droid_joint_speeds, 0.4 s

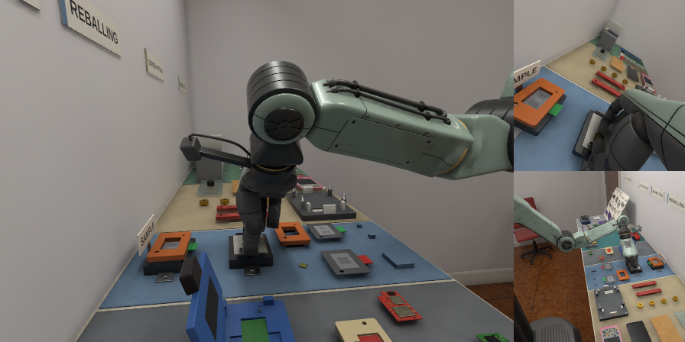R joints -1 33 71 -37 -105 95, 687 -112 17, 9 0 -100, -21 -98 -2, 3, tips 22 41 128, 25 72 130, 8 52 80, -14 51 71. Torso joints 659. Base. Camera 764 299 234, -21 -96 -20, -98 22 -2

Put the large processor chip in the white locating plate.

[0.00, -0.01, 0.05, -0.01, -0.01, -0.05, 0.95, 0.000, -0.003, 0.000, -0.001, 0.005, 0.000, 0.000, 0.000, 0.004, 0.000, -0.001, 0.004, 0.000, 0.000, 0.000, 0.000]
